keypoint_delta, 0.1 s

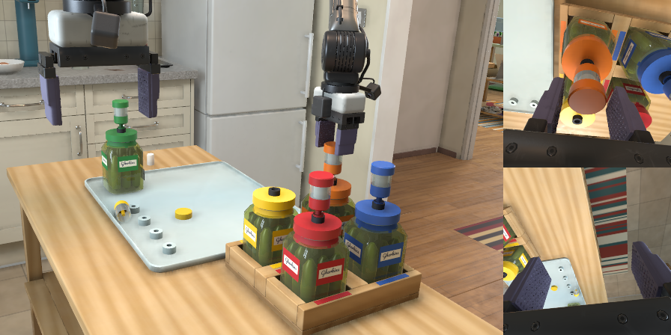R -162 139 607, 0 100 0, -87 0 -49, 94. L 169 285 1008, -1 100 -1, 49 0 -87, 51. Base. Camera 1330, 1 32 95, 100 -4 0

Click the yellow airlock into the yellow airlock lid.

L497484501500500501501500501
